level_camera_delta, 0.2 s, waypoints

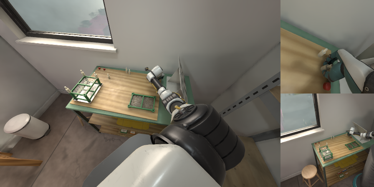R 171 662 682, 0 100 0, 47 0 88, 12, tips 15 31 124, 24 59 125, 6 59 125, -10 41 58, -21 40 53. Base. Head -40 52. Camera 705, 0 79 61, 100 0 0

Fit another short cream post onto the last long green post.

R491488497500498500488t501510497i499495498m500495497r500500500l500501499 B500500500
